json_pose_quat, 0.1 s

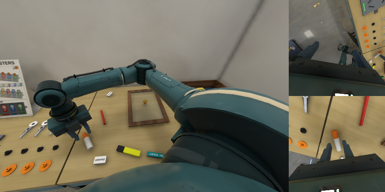R 415 -27 60, 0 0 -100, -6 -100 0, 35. L 425 445 287, 0 0 -100, 22 -98 0, 110. Base. Head -45 39. Camera 90 -60 432, 55 -55 -64, -71 -71 0
{"right": {"position": [0.415, -0.027, 0.060], "rotation": [0.000, 0.999, -0.032, -0.002], "gripper": 0.035}, "left": {"position": [0.425, 0.445, 0.287], "rotation": [0.001, -0.994, -0.109, 0.002], "gripper": 0.110}, "base": [0.000, 0.000, 0.000], "head": [-0.786, 0.689]}

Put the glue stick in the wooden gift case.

{"right": {"position": [0.417, -0.026, 0.060], "rotation": [-0.002, 0.999, -0.032, -0.001]}, "left": {"position": [0.425, 0.445, 0.286], "rotation": [0.001, -0.994, -0.108, 0.002]}}
